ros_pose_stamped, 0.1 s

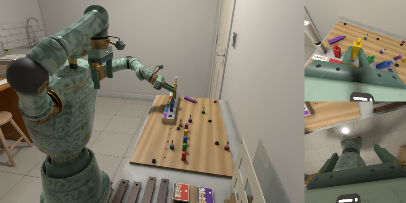R 377 -164 341, 0 0 -100, 0 -100 0, 110. L 598 305 129, 87 8 -48, 9 -100 0, 21. Base. Camera 694 -823 590, -18 88 -43, 98 19 -1
right_pose: {position: {x: 0.3773, y: -0.1642, z: 0.3414}, orientation: {x: -1.000, y: 0.000, z: 0.001, w: 0.000}}
right_gripper: {position: 0.1100}
left_pose: {position: {x: 0.5983, y: 0.3052, z: 0.1286}, orientation: {x: -0.860, y: -0.041, z: -0.509, w: 0.021}}
left_gripper: {position: 0.0214}
base: {forward: 0.0000, left: 0.0000, turn_left: 0.000}

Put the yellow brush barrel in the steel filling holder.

right_pose: {position: {x: 0.3774, y: -0.1644, z: 0.3413}, orientation: {x: -1.000, y: 0.000, z: 0.001, w: 0.000}}
left_pose: {position: {x: 0.5976, y: 0.3049, z: 0.1191}, orientation: {x: -0.846, y: -0.014, z: -0.533, w: 0.008}}
left_gripper: {position: 0.0184}
base: {forward: -0.0001, left: 0.0001, turn_left: 0.000}
